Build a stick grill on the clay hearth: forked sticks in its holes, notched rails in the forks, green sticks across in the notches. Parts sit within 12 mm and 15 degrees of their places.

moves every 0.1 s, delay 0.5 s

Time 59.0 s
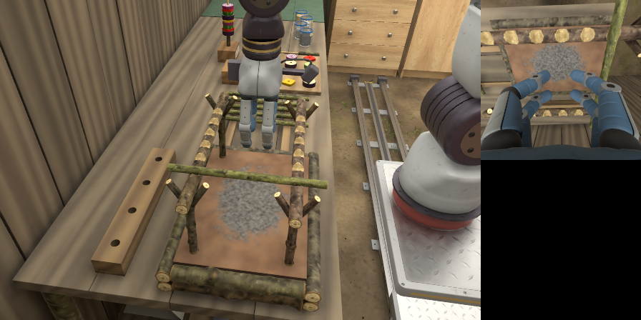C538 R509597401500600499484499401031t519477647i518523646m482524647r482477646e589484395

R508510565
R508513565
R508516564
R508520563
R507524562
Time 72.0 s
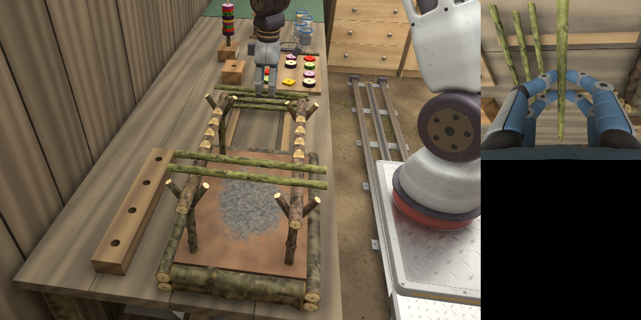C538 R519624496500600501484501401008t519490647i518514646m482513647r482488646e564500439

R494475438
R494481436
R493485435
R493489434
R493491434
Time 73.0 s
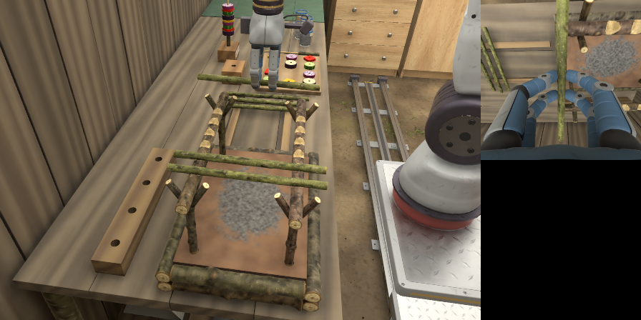C538 R513595437500600501484501401008t519490647i518514646m482513647r482488646e586484400

R493511447
R495518464
R497522481
R499520493
R499514498
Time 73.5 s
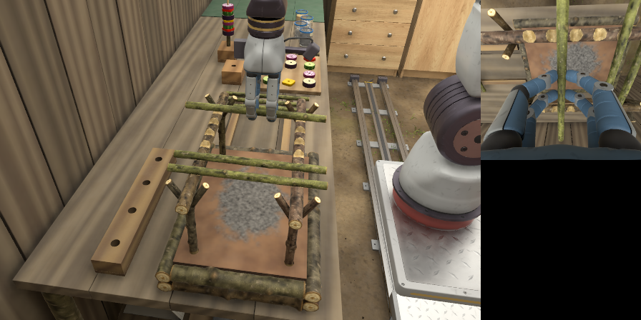C538 R510595404500600501484501401008t519490647i518514646m482513647r482488646e591484395

R500507500
hold
hold
hold
Rt500508497i500487495m500488495r500512495
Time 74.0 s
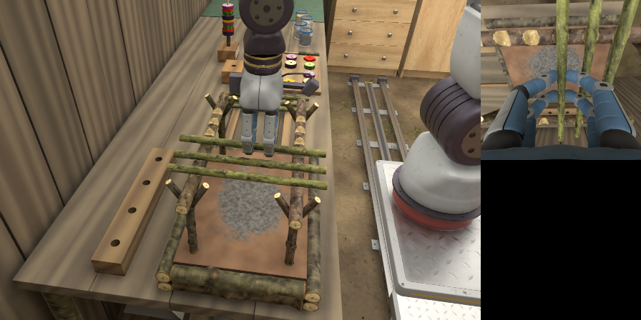C538 R509603393500600500484500401008t519490647i518514646m482513647r482488646e585485394

R500499500t500500501i500499500m500499500r500501500
Rt500499500i500501500m500501500r500499500
hold
Rt500500499i500500499m500500499r500500499
Rt500499499i500501499m500500499r500499499
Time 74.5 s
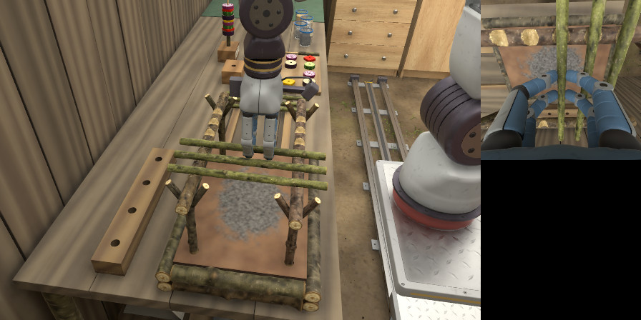C538 R509604393500600500484500401008t519489647i518514646m482513647r482488646e584485394

Rt500495500i500505500m500504500r500495500
R500498500t500490499i500509500m500509500r500492500
R500491500t500490500i500509500r500491500
R500483503t500494500i500505500r500494500
R502483514i500501500m500502500
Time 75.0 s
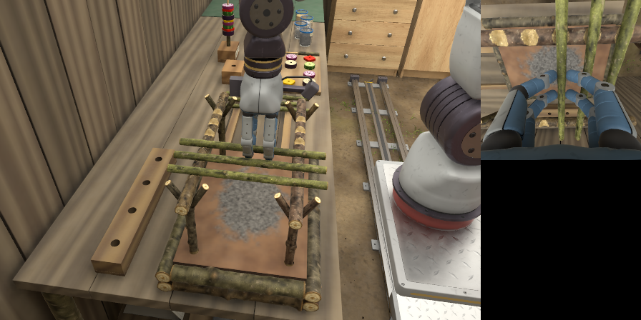C538 R509604393500600500484500401013t519487647i518516646m482515647r482486646e584485394

R503488529i500499500
R506494547
R507498560
R509501567
R509503569
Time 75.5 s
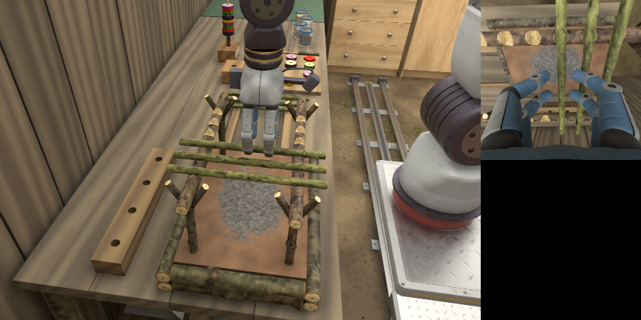C538 R509599396500600500484500401032t519476647i518525646m482524647r482477646e588484394

R510504571
R509505571
R509507571
R508509570501499500500
R509512570
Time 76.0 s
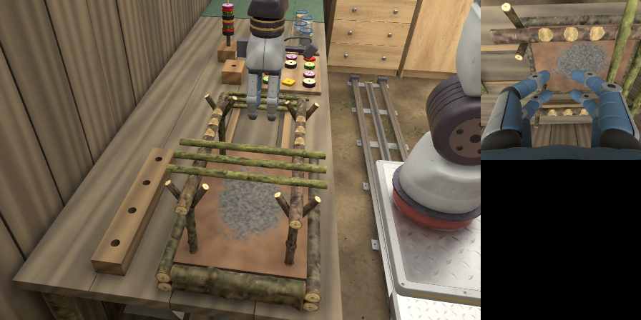C538 R513598425500600499484499401031t519476647i518524646m482524647r482476646e588484398

R509515570
R509519569
R508522568
R507528565
R507534562
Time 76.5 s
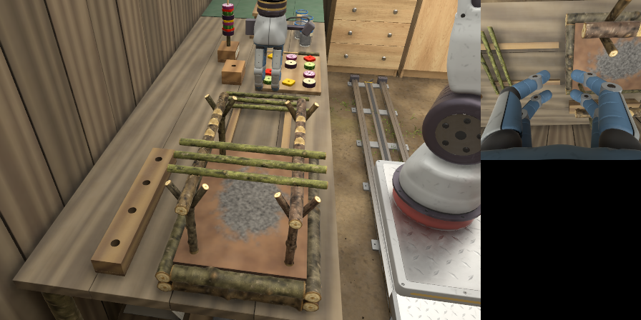C538 R517601460500600499485499401031t519476647i518524646m482524647r482476646e579487411

R507543556
R506550549501499500500
R504555535
R502555522
R501546510
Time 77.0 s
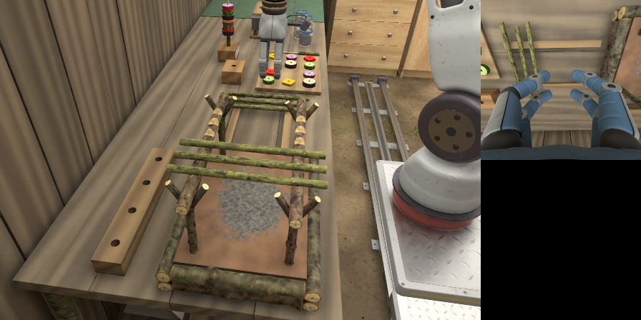C538 R522613494500600499485499401031t519476647i518524646m482524647r482476646e569496433

R500533503
R499516500
R499507499
hold
R500500500
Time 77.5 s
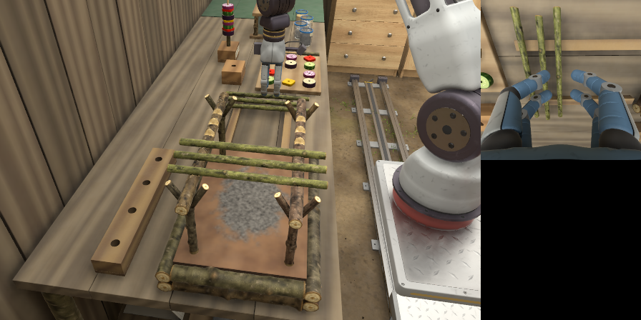C538 R524639510500600499486499401031t519476647i518524646m482524647r482476646e561511454

hold
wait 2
R500506500500501500500t500504500i500497500m500496500r500503500
R501513501t500505500i500496500m500495500r500505500
R501519501t500505500i500496500m500495500
R501519500t500505500i500496500m500495500r500505500
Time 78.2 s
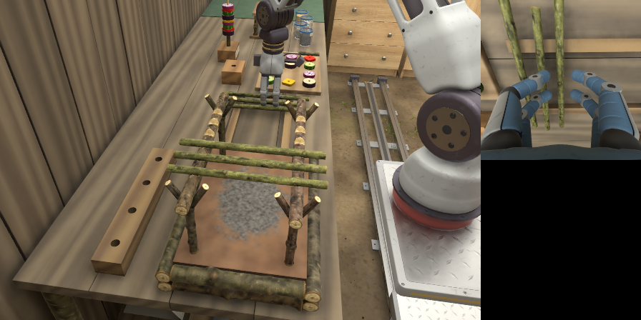C538 R524643510500600500486500401031t519476647i518524646m482524647r482476646e560513455

R500513500t500505500i500496500m500495500r500505500
Rt500505500i500496500m500495500
Rt500505500i500496501m500495500r500504501
Rt500505500i500496501m500494500r500504501
Rt499500500i500495500m500499500r500505500
Rt500503499i500495498m500495498r500505498
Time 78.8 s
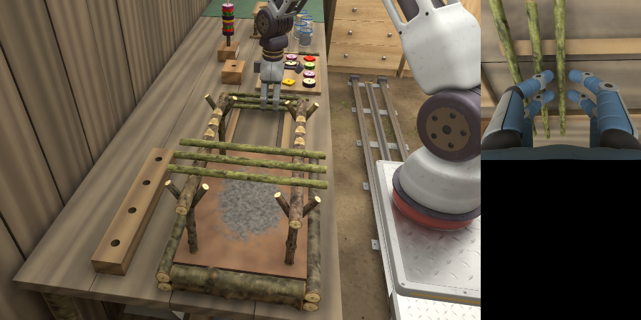C538 R524651511500600500485500401019t519483647i518519646m482517647r482482646e558517459

Rt500510496i500487494m500486494r500513494
Rt500516492i500480490m500478489r500521489
Rt500517492i500477489m500475488r500523489
R500498500m500476488r500522489
R500489500
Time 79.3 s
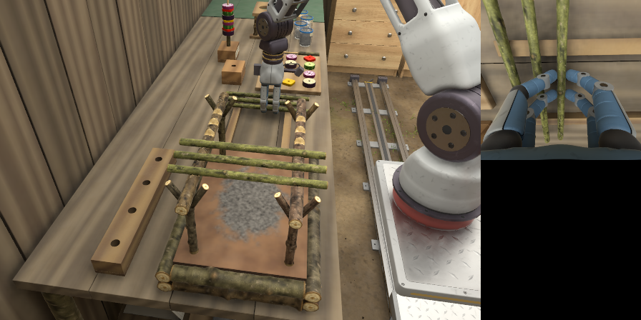C538 R524651511500600500485500401011t518487647i518515648m482514648r482487648e558517459

R500477500
R499461497
R498449493
R498441484
R497441475
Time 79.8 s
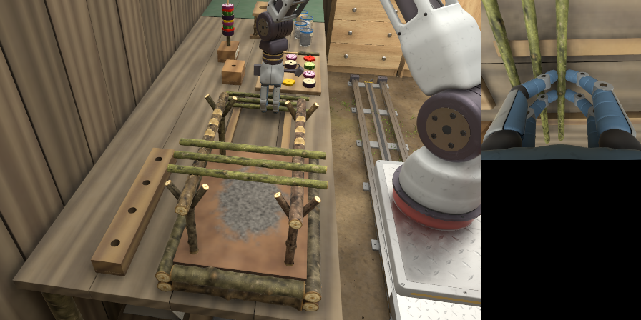C538 R524650511500600500485500401008t519489646i518514646m482512647r482488646e558516458

R496444464
R494450456
R493458449
R493465444
R492471441
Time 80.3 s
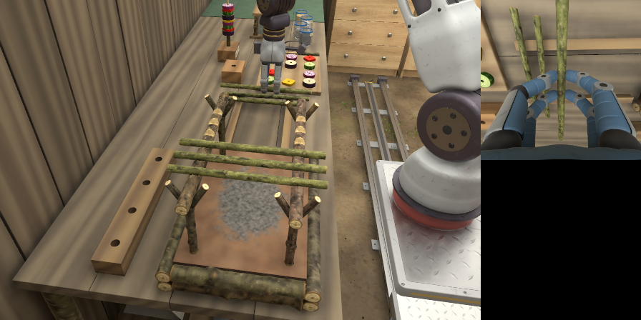C538 R524627506500600500485500401008t519489646i518514646m482512647r482488646e565502444

R492475438499501500500
R492481437
R492484435
R491488434
R491490434
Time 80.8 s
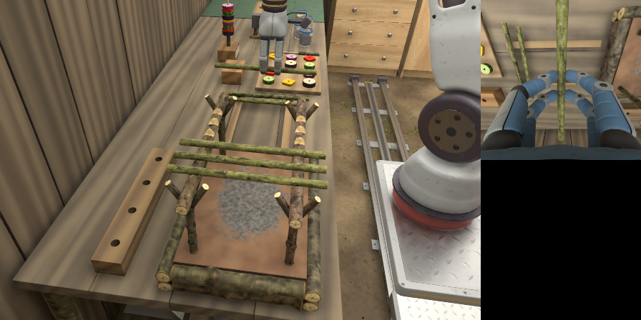C538 R521605482500600501485501401008t519489646i518514646m482512647r482488646e575490420

R491493434
R491495433
R491497433
R491499434
R492504440
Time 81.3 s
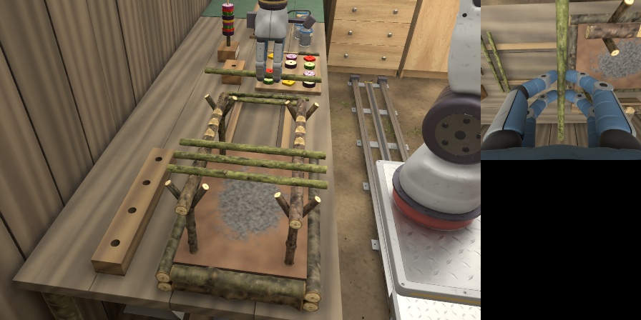C538 R516596449500600501484501401008t519489646i518514646m482512647r482488646e585485403

R493510449
R495518467
R497524483
R499521495
R499515498500500500500
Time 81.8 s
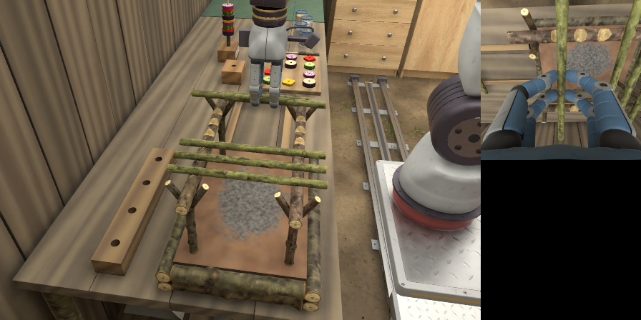C538 R512594415500600501484500401008t519489646i518514646m482512647r482488646e592484395

hold
R499502500
hold
hold
Rt500515493i500479490m500478489r500521490
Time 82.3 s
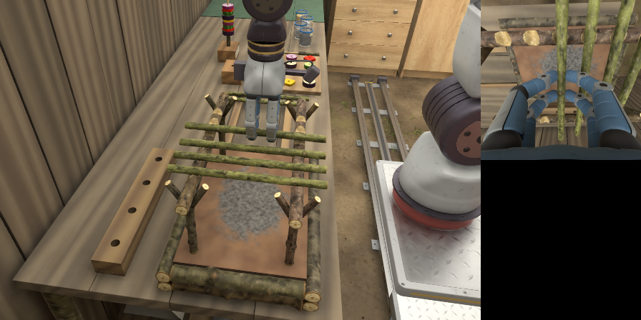C538 R510603403500600500484500401008t519489646i518514646m482512647r482488646e586484395

Rt500507497i500489496m500489496r500510496
Rt500499500i500499500m500499500r500501500
Ri500501500m500501500r500499500
R500500500
Rt500500499i500501500m500501500r500500499
Rt500499500i500501500r500499500
Rt500494500i500505500m500505500r500495500
R500498500t500490500i500508499m500509499r500491500
R500490500i500508500
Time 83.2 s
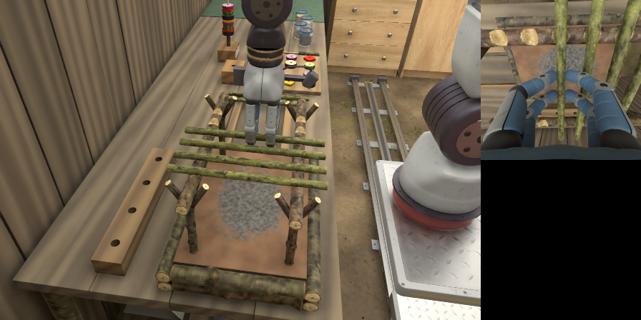C538 R510604403500600500484500401012t519487647i518515647m482514647r482486647e585484395

R500483503i500504500m500505500
R502483515
R503489529
R505494547
R506498560500501500500
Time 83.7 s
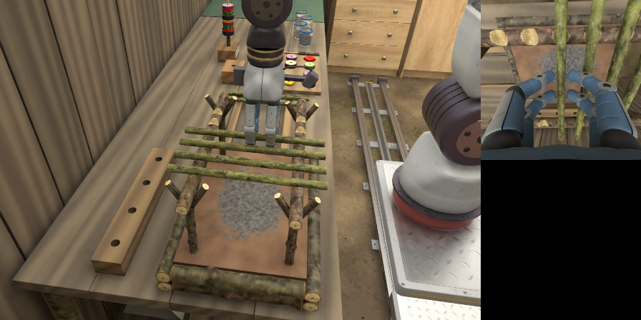C538 R510603403500600500484500401025t519479646i518521646m482520646r482480646e586484395

R507501568
R507503570
R507504571
R508505571
R508507570
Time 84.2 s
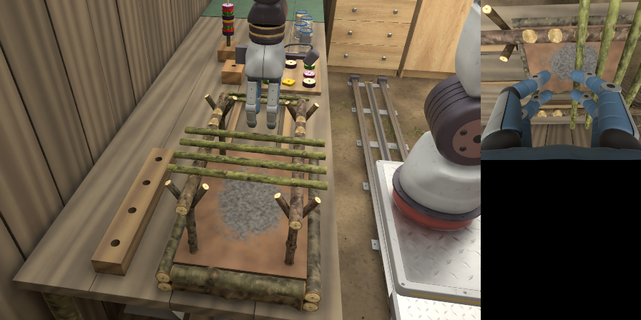C538 R512597417500600500484500401031t519477646i518524647m482524647r482477646e589484397

R507509570
R507513570501501500500
R507515570
R507518569
R507522568
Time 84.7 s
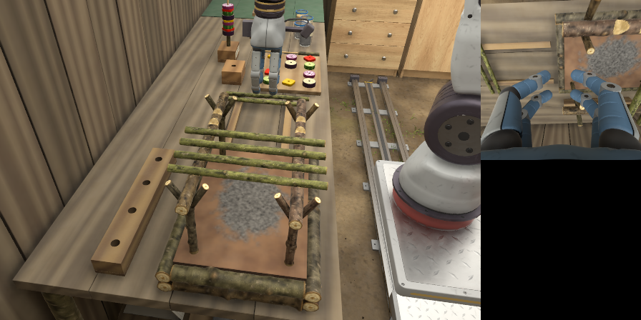C538 R515599453500600499483499401031t519477646i518524647m482524647r482477646e580486408

R506529566
R506534562
R505543556501501500500
R505550548
R503556535
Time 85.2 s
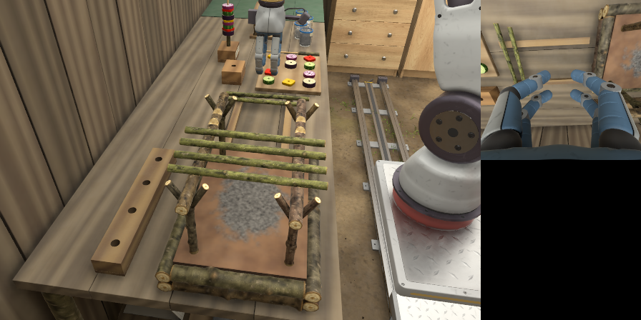C538 R519606488500600499482499402031t519477646i518524647m482524647r482477646e570494430

R502555522
R500546510
R500533504
R500517500
hold
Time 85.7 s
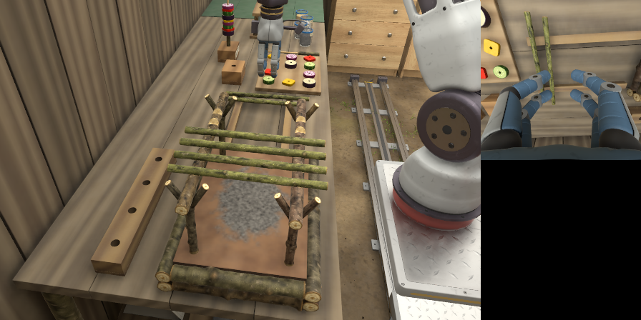C538 R523626516500600499482499402031t519477646i518524647m482524647r482477646e563510453

hold
hold
hold
hold
hold
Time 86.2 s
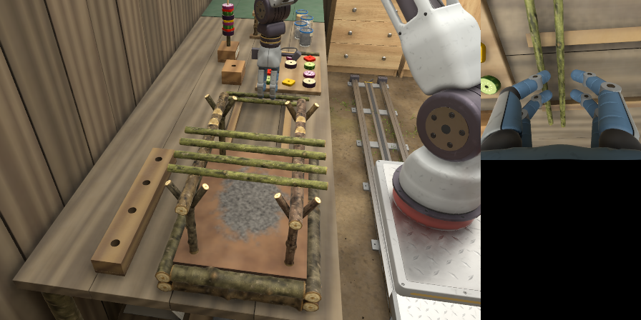C538 R523644521500600500482500402031t519477646i518524647m482524647r482477646e559517460

R499507500t500503500i500497500m500496500r500503500
R499513500500499500500t500504500i500495500m500495500r500505500
R500519500t500504500i500495500m500495500
R500518500t500504500i500495500m500495500r500505500
R500513500t500504500i500495500m500495500r500505500
Rt500504500i500495500m500495500r500505500
Rt500504500i500495500m500495500r500504500
Rt500504500i500495500m500495500r500504500
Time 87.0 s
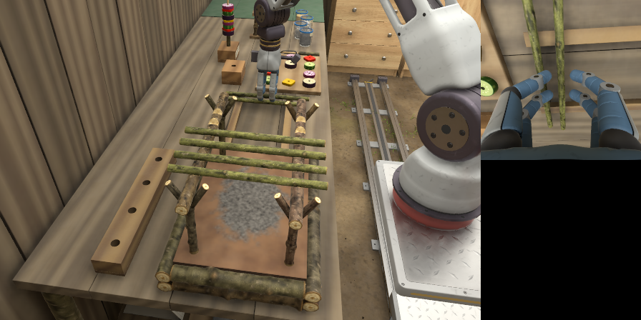C538 R523647520500600500482500402024t519480646i518520647m482520647r482480646e558520462

Rt500502500i500498500m500499500r500499500
Rt500505498i500492497m500491496r500508497
Rt500511495i500483492m500482492r500517492
Rt500515492i500477488m500477488r500524488
Ri500478489r500523489
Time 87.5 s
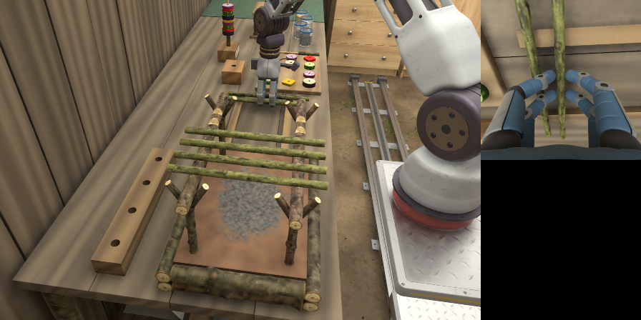C538 R523651520500600500482500402012t519486647i518514647m482514647r482486647e557521463

R500498500m500478489
R500489500t500514494r500522490
R500477500
R500461497
R499448493
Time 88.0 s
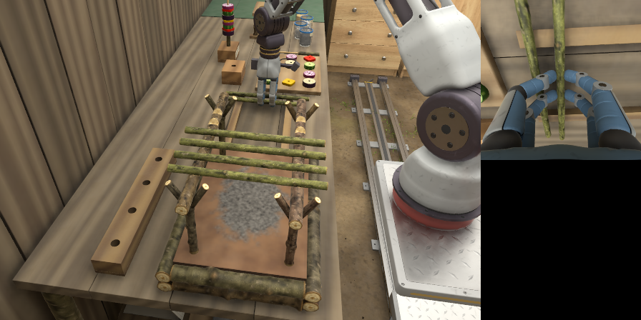C538 R523651520500600500482500402008t519488646i518512646m482512646r482487646e557521463

R498441484
R497441475
R496445464
R496450457
R495458449499499499500
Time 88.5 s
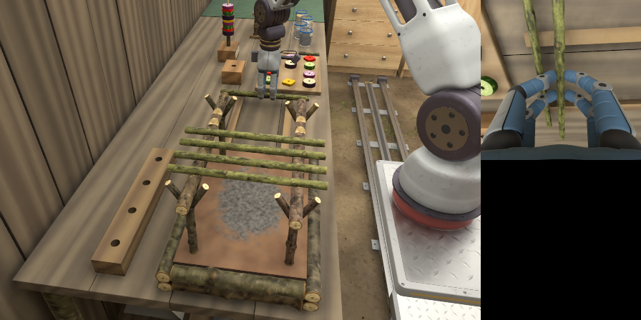C538 R523640520500600500482500402008t519488646i518512646m482512646r482487646e561513457

R495464444
R494471440
R494475439
R493481437
R493484435
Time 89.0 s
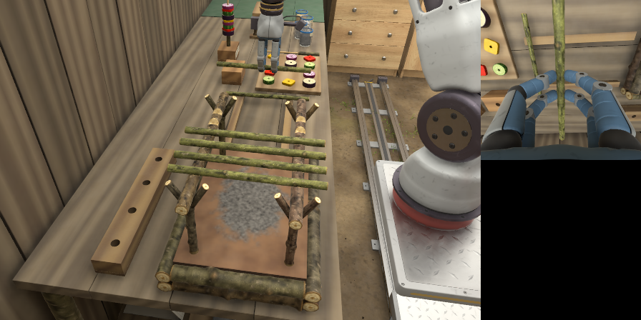C538 R521612503500600501482501402008t519488646i518512646m482512646r482488646e569497436

R494487434
R494490434
R493493434
R493495434
R493496434499499500500
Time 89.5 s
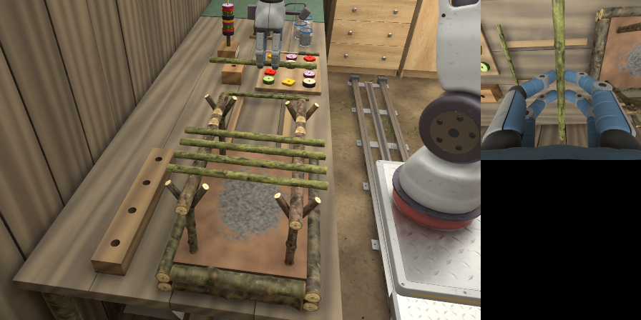C538 R518599472500600500483500401008t519488646i518512646m482512646r482488646e578488414

R493499434
R494504440
R495510450
R496518467
R497523483
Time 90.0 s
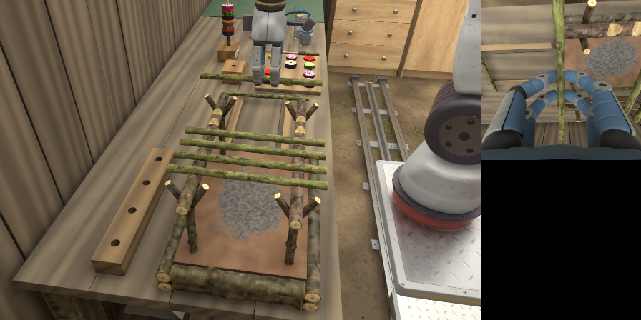C538 R514594438500600500483501401008t519488646i518512646m482512646r482488646e588484399

R499521495
R500514499
R500507500
hold
hold
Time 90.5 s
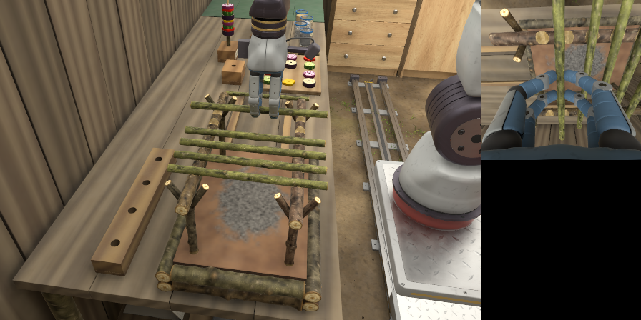C538 R512599414500600500484500401008t519488646i518512646m482512646r482488646e588484396

hold
R500500500t500507497i500489495m500489495r500512495
R500499500t500501500i500499500m500499500r500501500
Rt500499500i500501500m500501500r500499500
hold
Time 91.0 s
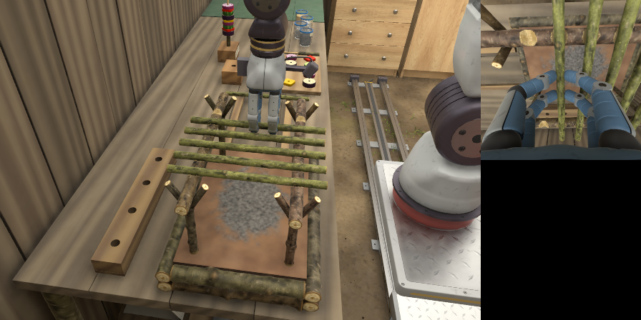C538 R512604413500600499484499401008t519487646i518512646m482512646r482487646e586484397

Rt500499499i500500499m500500499r500500499
Ri500501500m500501500r500499500
Rt500495500i500505500m500505500r500495500
R500499500t500491501i500509500m500510500r500491500
R500491500t500493501m500508500
R500483503
R502482514
R504488529
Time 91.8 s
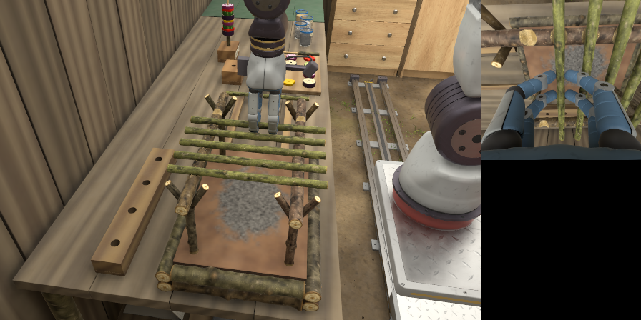C538 R512604413500600499484499401014t519485646i518515646m482515646r482485646e586484397

R506494546
R507498559
R509501567501500500500
R509503570
R509504571
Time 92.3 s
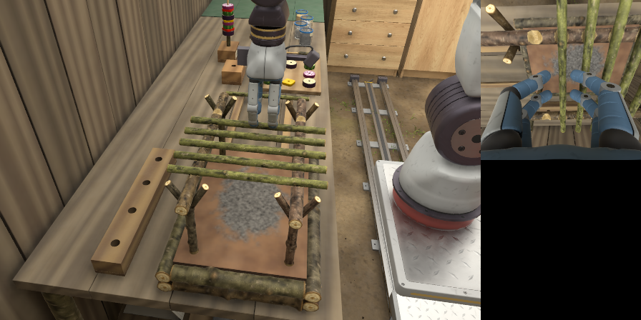C538 R512598417500600499484499401030t519477647i518523646m482523646r482476646e589484397

R509506571
R509507570
R509510570
R508512569
R508515569
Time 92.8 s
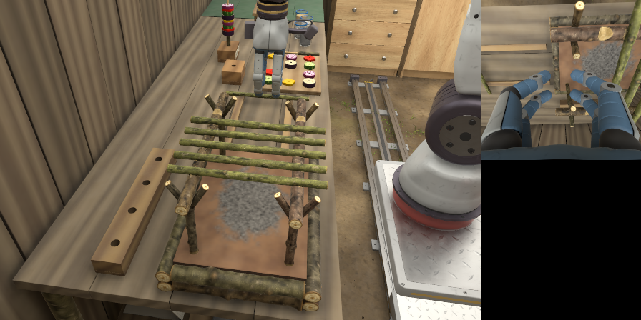C538 R516598448500600499484499401030t519477647i518523646m482523646r482476646e583485406

R508518568
R508522568
R508528565
R508534561
R507543555
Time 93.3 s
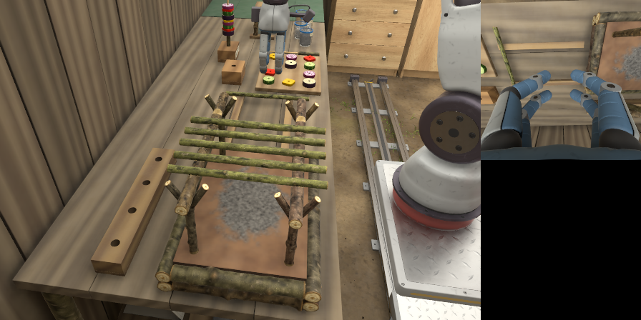C538 R521602483500600499484499401030t519477647i518523646m482523646r482476646e574492425

R505550548
R503555534
R502555521
R501546510
R500533504
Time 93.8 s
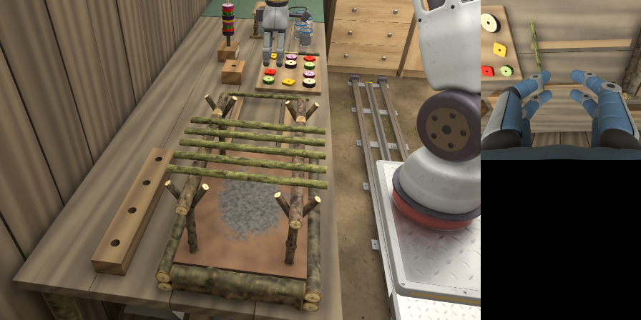C538 R526616516500600499484500401030t519477647i518523646m482523646r482476646e567506450

R499516500
R499506499
hold
hold
hold
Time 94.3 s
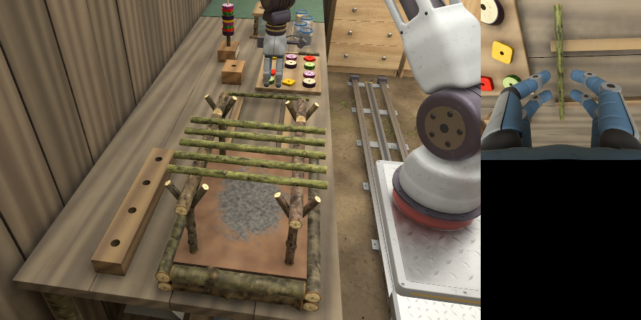C538 R528641529500600500484500401030t519477647i518523646m482523646r482476646e562520464

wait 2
R500506500t500503500i500497500m500497500r500502500
R500513500t500505500i500496500m500495500r500504500
R500519500t500505500i500496500
R500518500t500505500i500496500m500495500r500504500
R500512500t500505500i500496500m500495500r500504500
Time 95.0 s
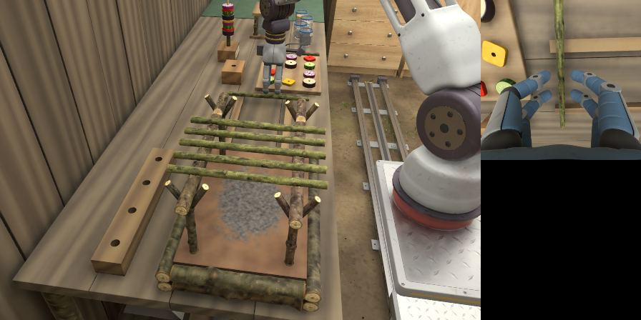C538 R527643529500600500484500401030t519477647i518523646m482523646r482476646e562520465

Rt500505500i500496500m500495500
Rt500505500i500496500m500495500r500504500
Rt500505500i500496500m500495500r500504500
R500500500t500499500i500499501m500501500
Ri500501500m500501500r500504501
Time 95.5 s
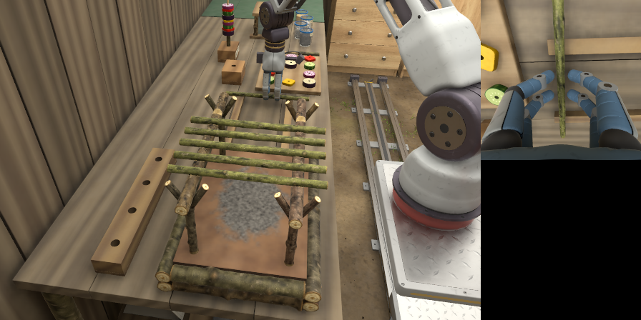C538 R527651529500600500484500401017t519485647i518518646m482517647r482481646e560524468

Rt500505498i500495498m500494498r500503499
Rt500512496i500485494m500484494r500512495
Rt500517493i500478490m500477489r500520490
R500498500t500517492i500476488m500477488r500522489
R500489500i500477489
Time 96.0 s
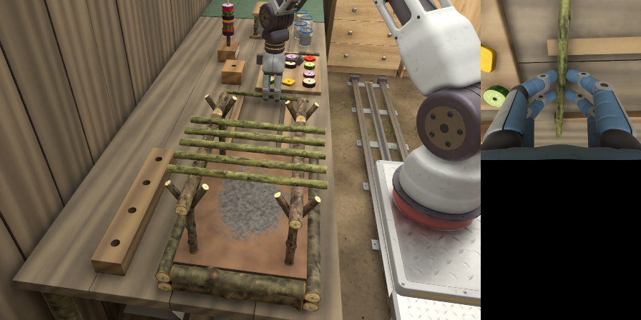C538 R527651529500600500484500401013t519487647i518516647m482514647r482485647e560524468

R500477500m500478489r500521490
R500461497
R499449493
R498441484
R497441476
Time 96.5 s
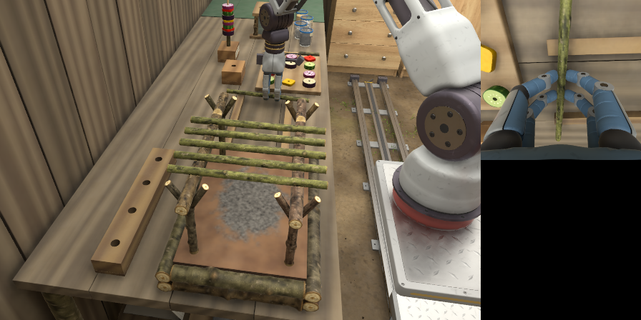C538 R527650529500600500484500401008t519490646i518514646m482511646r482487646e560523467

R496444465
R494451457
R493458450
R493464445
R493470441
